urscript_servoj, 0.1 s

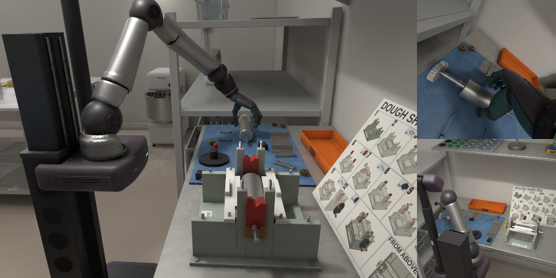R joints -57 35 -11 92 -39 34 78, 490 378 62, 0 0 -100, 100 0 0, 62, tips 15 8 124, 21 85 126, 4 85 125, -12 86 122, -27 87 109. Torso joints 575. Base. Camera 450 -843 439, -9 94 -34, 100 8 -2
servoj([-0.9932, 0.6079, -0.1958, 1.6087, -0.6768, 0.5924, 1.3609])
rq_move(91)
set_thumb([0.015, 0.008, 0.124])
set_index([0.021, 0.085, 0.126])
set_middle([0.004, 0.085, 0.125])
set_ring([-0.012, 0.086, 0.122])
set_little([-0.027, 0.087, 0.109])
set_torso([0.575])
set_base([0.000, 0.000, 0.0000])

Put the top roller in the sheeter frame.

servoj([-1.0067, 0.6423, -0.2168, 1.6221, -0.6960, 0.5504, 1.3999])
rq_move(92)
set_thumb([0.015, 0.009, 0.124])
set_base([0.000, 0.000, 0.0001])
